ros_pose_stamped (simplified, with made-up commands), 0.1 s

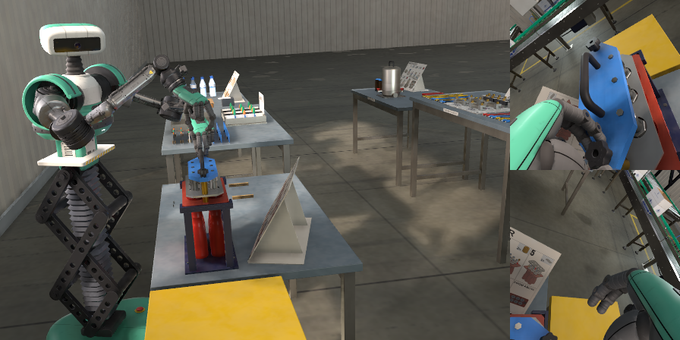R 566 -300 483, 0 -1 -100, 98 -21 1, 46, tips 15 16 124, 24 78 125, 6 77 125, -10 40 66, -21 39 59. L 494 -73 340, -1 1 -100, -58 81 1, 23, tips 17 -27 124, 24 -66 125, 5 -65 125, -10 -40 61, -21 -40 55. Base. Camera 1010 -1846 799, -17 95 -28, 99 16 -5
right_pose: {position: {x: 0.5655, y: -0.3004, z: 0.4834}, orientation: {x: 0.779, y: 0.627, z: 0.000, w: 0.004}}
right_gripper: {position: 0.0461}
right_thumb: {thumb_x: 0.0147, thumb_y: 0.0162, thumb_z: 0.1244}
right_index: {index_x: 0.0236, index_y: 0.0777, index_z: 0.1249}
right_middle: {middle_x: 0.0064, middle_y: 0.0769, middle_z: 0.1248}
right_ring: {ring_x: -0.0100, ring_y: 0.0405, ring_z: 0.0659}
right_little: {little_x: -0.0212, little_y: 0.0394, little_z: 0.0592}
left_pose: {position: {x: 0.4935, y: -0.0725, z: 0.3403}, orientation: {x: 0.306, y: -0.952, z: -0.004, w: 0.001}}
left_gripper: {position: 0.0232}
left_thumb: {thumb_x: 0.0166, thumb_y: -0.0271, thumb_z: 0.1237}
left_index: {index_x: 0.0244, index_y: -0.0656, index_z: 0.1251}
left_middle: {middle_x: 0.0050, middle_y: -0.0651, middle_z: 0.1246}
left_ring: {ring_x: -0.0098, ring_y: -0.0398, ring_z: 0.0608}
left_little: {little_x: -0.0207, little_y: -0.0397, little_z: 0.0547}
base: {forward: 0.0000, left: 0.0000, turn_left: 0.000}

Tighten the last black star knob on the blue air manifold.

right_pose: {position: {x: 0.5652, y: -0.3009, z: 0.4835}, orientation: {x: 0.779, y: 0.627, z: 0.000, w: 0.004}}
right_gripper: {position: 0.0458}
right_thumb: {thumb_x: 0.0143, thumb_y: 0.0165, thumb_z: 0.1245}
right_index: {index_x: 0.0234, index_y: 0.0783, index_z: 0.1249}
right_middle: {middle_x: 0.0060, middle_y: 0.0769, middle_z: 0.1248}
right_ring: {ring_x: -0.0100, ring_y: 0.0404, ring_z: 0.0651}
right_little: {little_x: -0.0209, little_y: 0.0394, little_z: 0.0594}
left_pose: {position: {x: 0.4934, y: -0.0731, z: 0.3414}, orientation: {x: 0.103, y: -0.995, z: 0.000, w: 0.003}}
left_gripper: {position: 0.0082}
left_thumb: {thumb_x: 0.0191, thumb_y: -0.0632, thumb_z: 0.1076}
left_index: {index_x: 0.0212, index_y: -0.0456, index_z: 0.1180}
left_middle: {middle_x: 0.0050, middle_y: -0.0469, middle_z: 0.1159}
left_ring: {ring_x: -0.0098, ring_y: -0.0403, ring_z: 0.0585}
left_little: {little_x: -0.0207, little_y: -0.0396, little_z: 0.0529}
base: {forward: 0.0000, left: 0.0001, turn_left: 0.000}
